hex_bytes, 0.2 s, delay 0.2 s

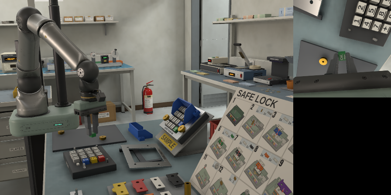R -213 359 1087, 0 100 1, -74 0 -67, 17. Base. Camera 428, -1 21 98, 100 3 0

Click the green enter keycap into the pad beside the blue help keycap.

A319E18057FF80B94FED5800800800
